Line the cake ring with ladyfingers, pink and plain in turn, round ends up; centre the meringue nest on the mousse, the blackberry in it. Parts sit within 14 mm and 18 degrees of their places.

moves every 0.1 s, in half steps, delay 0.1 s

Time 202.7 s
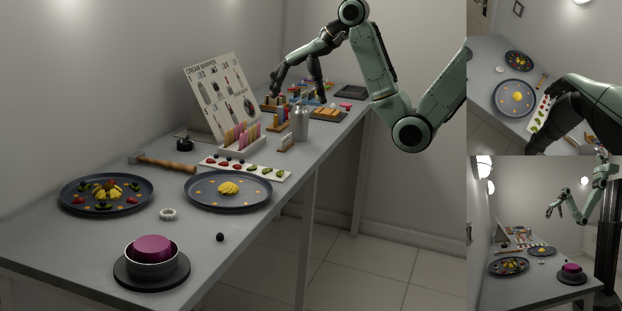C521 R550593602500600500407500537115t519487648i527625649m505626650r484626645e623606572

hold
Rm500498500
Ri497500500m500477498r500488501
Ri495500500m501448482r500451492
Ri493500499m502436455r502430465
Rm502454450r503440438
Rm502480464r504472445
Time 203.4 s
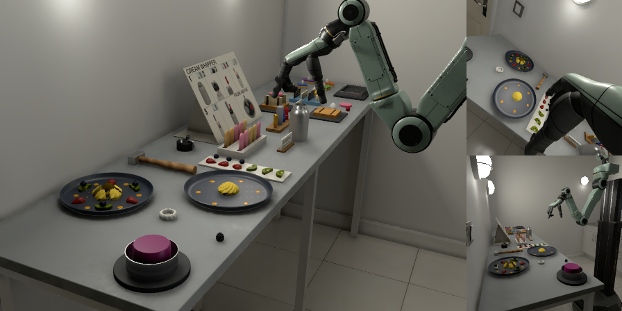C521 R550593602500600500407500537082t519487647i520621650m507555602r487549598e623606572

Rm501495486
Rm500498492r500500491
Rm500500494
B504500500
B513500500
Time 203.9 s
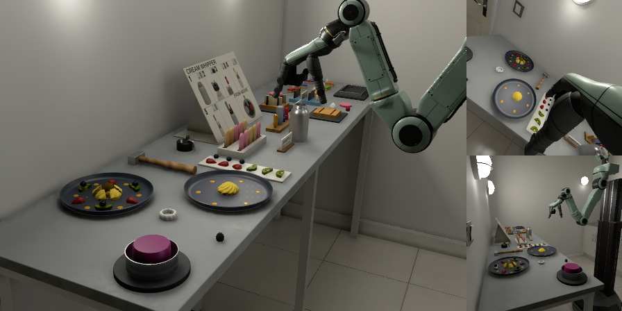C521 R549593603500600500407500537081t520487647i520621650m508553590r487548580e622606572

B525500500
B536500500
B545500500
B551500501
B554500501
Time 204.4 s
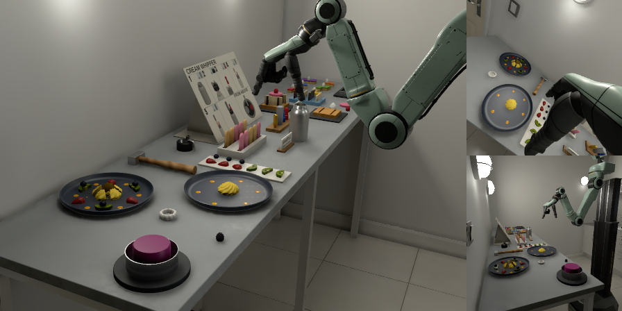C521 R527593611500600500407500536081t520487647i520621650m508553589r487548580e603606580

B554500500
B550500500
B543500500
B534500500
B523500500
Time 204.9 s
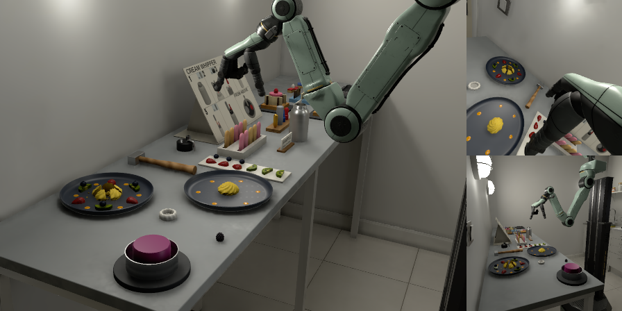C521 R504594620500600500407500536081t520487647i520621650m508553589r487548580e579606589

B510500500
hold
hold
hold
hold
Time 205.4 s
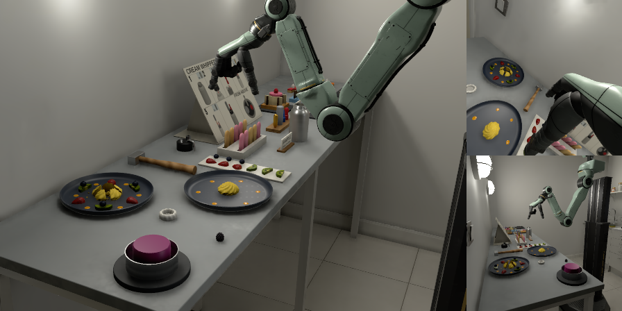C521 R505593620500600500407500536081t520487647i520621650m508553589r487548580e577606590

hold
hold
hold
hold
R500508500e500508500
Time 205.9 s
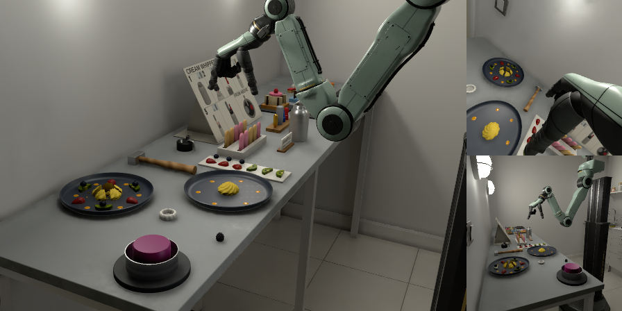C521 R504593620500600500407500536081t520487647i520621650m508553589r487548580e577606590

R498524501e500522500
R498538501e502536499
R500548500e505542497
R502548499e505544497
R502544499e503544498
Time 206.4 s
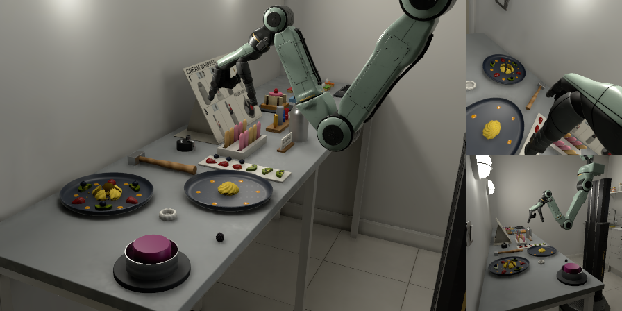C521 R504605620500600500407500536081t520487647i520621650m508553589r487548580e578616589

R500540500e500540500
R498532501e495536503
R500518500e490526506
hold
hold
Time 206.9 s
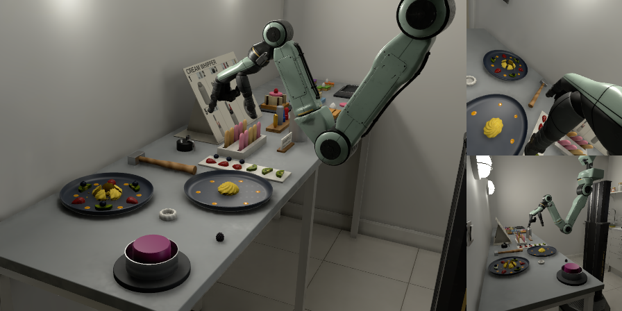C521 R504611620500600500407500536081t520487647i520621650m508553589r487548580e577624590

hold
hold
R499502503i500501500
R501504513502502499500t500503501i500497500
R505506527506502499500t500507501i500494500
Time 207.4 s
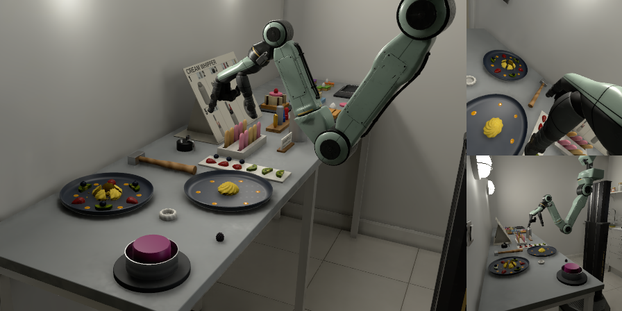C521 R504611621500600501407500537080t520487648i520620650m508553589r487548580e577624590

R511512549511504498500t500510501i500491500
R515520571515506498500t500511500i500490500
R517524586518506496500t500510500i500490500
R518526592520508495500t500510500i500490500
R518528592521508496500t500511500i500489500
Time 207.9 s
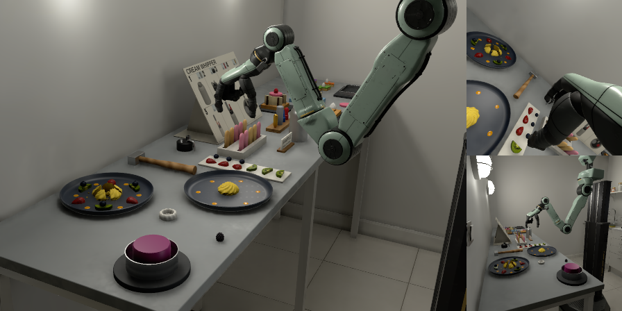C521 R509616642504599514409498542056t520503649i520604650m508553589r487548580e581625593

R520530591521506496500t500511500i500489500
R520532591520506495500t500511500i500489500
R517532590520508495500t500510500i500494500
R517536590520508495500t500510500i500495500
R517538586520506495500t499500500
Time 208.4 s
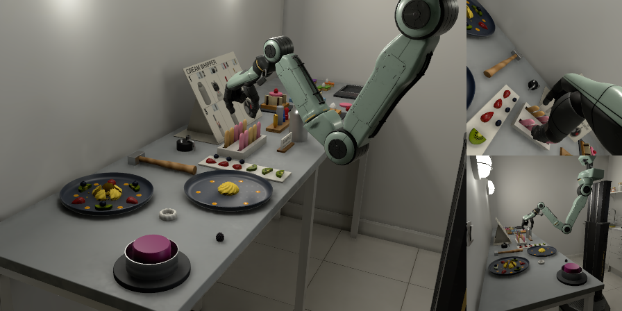C521 R515626670511594532412494547031t520521649i520590650m508553589r487548580e586626595

R515542575518504496500t500509499i501487498m500500498r500501497
R511546561514504496500t500501500i499498500m500500501r500501500
R508540537511504498500t500504500m500500501
R502530515r500500501
R499516503t500501500
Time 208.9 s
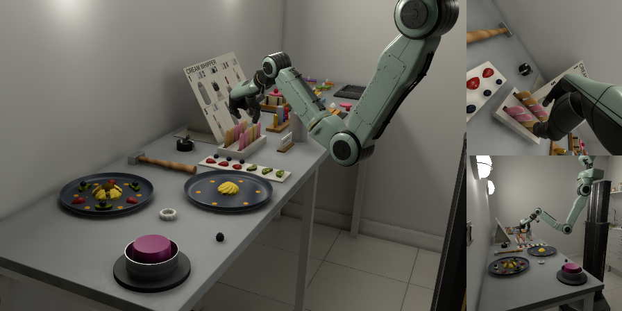C521 R517636682515590540413492549026t519524649i519587650m508553590r487549580e590627595

R500506500
hold
hold
hold
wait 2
R495506491t500504500i500496500
